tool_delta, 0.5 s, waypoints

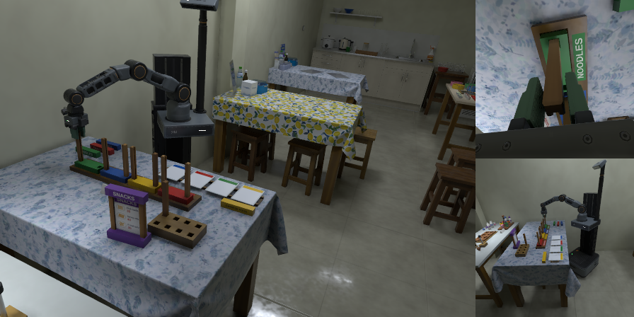R -727 654 1537, 0 100 0, 42 0 91, 28. Base. Camera 839, 3 42 91, 100 -8 0

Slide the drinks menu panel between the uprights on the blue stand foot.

R495505436500508490531 B500500500
